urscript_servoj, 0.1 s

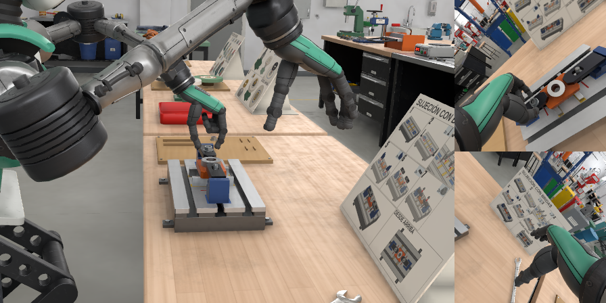R joints 112 90 -73 112 -93 82 -158, 467 -400 258, 0 1 -100, 100 0 0, 96, tips 15 -12 123, 21 106 124, 4 106 125, -13 107 122, -28 104 102. L joints 120 43 -108 121 66 -59 67, 487 42 107, 0 -2 -100, -94 35 -1, 16, tips 15 -25 124, 15 -69 125, 6 -43 74, -10 -40 66, -22 -39 60. Torso joints 205. Base. Camera 32 -1099 437, 39 88 -27, 92 -39 4
servoj([1.9527, 1.5649, -1.2778, 1.9505, -1.6190, 1.4372, -2.7525]) # right
rq_move(0) # right
set_thumb([0.015, -0.012, 0.123]) # right
set_index([0.021, 0.106, 0.124]) # right
set_middle([0.004, 0.106, 0.125]) # right
set_ring([-0.013, 0.107, 0.122]) # right
set_little([-0.028, 0.104, 0.102]) # right
servoj([2.0919, 0.7531, -1.8859, 2.1160, 1.1503, -1.0345, 1.1768]) # left
rq_move(212) # left
set_thumb([0.015, -0.025, 0.124]) # left
set_index([0.015, -0.069, 0.125]) # left
set_middle([0.006, -0.043, 0.074]) # left
set_ring([-0.010, -0.040, 0.066]) # left
set_little([-0.022, -0.039, 0.060]) # left
set_torso([0.205])
set_base([0.000, 0.000, 0.0000])

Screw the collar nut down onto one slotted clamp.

servoj([1.9505, 1.5663, -1.2797, 1.9510, -1.6194, 1.4341, -2.7529]) # right
servoj([2.0965, 0.5912, -1.8738, 2.0777, 1.1191, -1.3533, 1.6826]) # left
set_thumb([0.016, -0.025, 0.124]) # left
set_little([-0.021, -0.039, 0.059]) # left
